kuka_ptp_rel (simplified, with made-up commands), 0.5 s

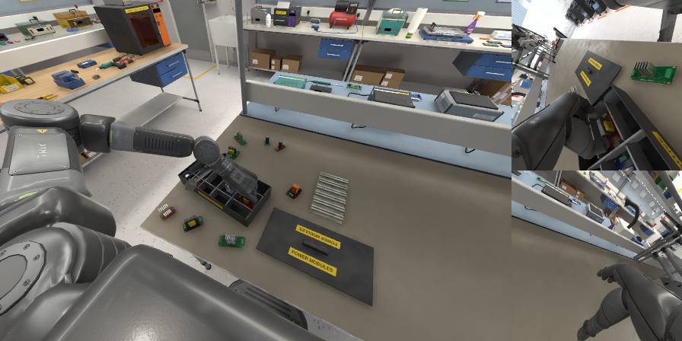R joints 137 84 -107 120 -105 95 -121, 381 -423 1174, 0 0 -100, 88 -48 0, 96, tips 15 -12 123, 21 106 124, 4 106 125, -13 107 122, -28 104 102. L joints 97 67 -121 120 110 -35 -72, 349 189 907, 25 -6 -97, 20 98 -1, 28, tips 15 -17 124, 15 -76 125, 7 -44 71, -10 -40 62, -22 -40 56. Torso joints 334. Base. Head 23 49. Camera 69 31 1422, 59 26 -76, 40 -92 -1

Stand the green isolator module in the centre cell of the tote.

R: PTP_REL {A1 -0.03, A2 -0.06, A3 -0.02, A4 -0.04, A5 0.00, A6 -0.03, A7 0.02}
L: PTP_REL {A1 0.19, A2 0.89, A3 7.11, A4 -13.29, A5 12.27, A6 -10.96, A7 -11.54}
L: GRIP(28.1)
L: SET_ring({ring_x 0.1, ring_y 0.2, ring_z 3.8})
L: SET_little({little_x 0.2, little_y 0.1, little_z 1.1})
